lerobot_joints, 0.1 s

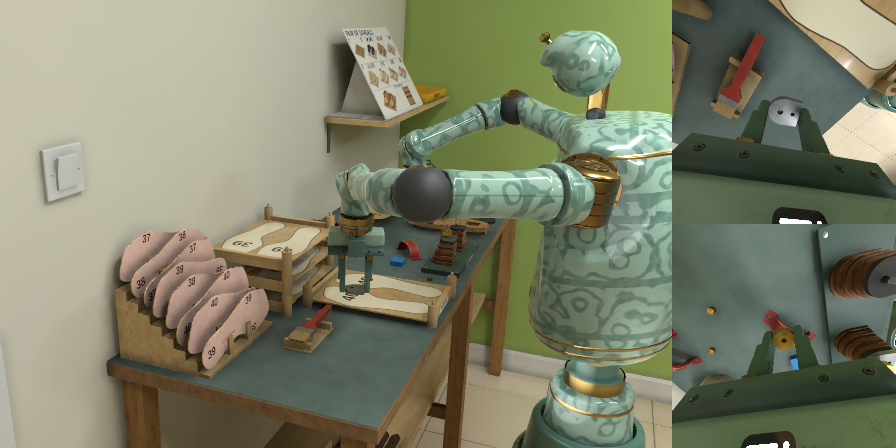R joints 115 48 -126 89 126 -80 151, 523 -323 93, 0 0 -100, -100 5 0, 26. L joints 105 48 -107 104 121 -93 15, 479 241 111, 0 0 -100, -93 -37 0, 39. Torso joints 333. Base. Camera 29 1452 645, 36 -88 -30, -92 -38 2
{"right_j1.pos": 114.7, "right_j2.pos": 47.5, "right_j3.pos": -126.3, "right_j4.pos": 89.4, "right_j5.pos": 125.8, "right_j6.pos": -79.7, "right_j7.pos": 150.7, "right_grip.pos": 23, "left_j1.pos": 105.3, "left_j2.pos": 48.3, "left_j3.pos": -106.9, "left_j4.pos": 104.3, "left_j5.pos": 120.6, "left_j6.pos": -93.3, "left_j7.pos": 14.5, "left_grip.pos": 35, "t1.pos": 333.4, "forward.pos": 0.0, "left.pos": 0.0, "turn_left.pos": 0.0}

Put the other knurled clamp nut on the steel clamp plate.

{"right_j1.pos": 114.7, "right_j2.pos": 47.5, "right_j3.pos": -126.3, "right_j4.pos": 89.5, "right_j5.pos": 125.8, "right_j6.pos": -79.7, "right_j7.pos": 150.8, "right_grip.pos": 1, "left_j1.pos": 105.3, "left_j2.pos": 48.4, "left_j3.pos": -106.9, "left_j4.pos": 104.3, "left_j5.pos": 120.6, "left_j6.pos": -93.3, "left_j7.pos": 14.5, "left_grip.pos": 0, "t1.pos": 333.5, "forward.pos": 0.0, "left.pos": -53.3, "turn_left.pos": 0.1}
